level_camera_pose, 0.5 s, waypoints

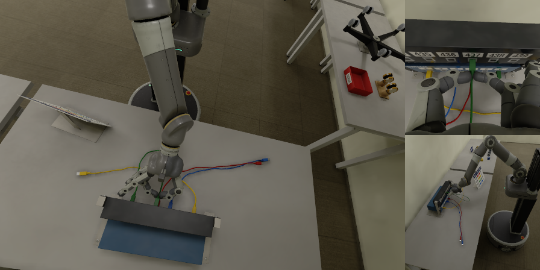R -33 679 61, -15 69 -70, -98 0 21, 2, tips 0 -14 157, 30 115 165, 0 11 161, -30 115 165. Base. Camera 820, 16 90 41, 98 -18 0
R492670265485569430402500521002t500500500i500500500m500500500r500500500 B500500500

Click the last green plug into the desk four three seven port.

R491670263485569429402500521000t500508497i500495504m500485492r500495504
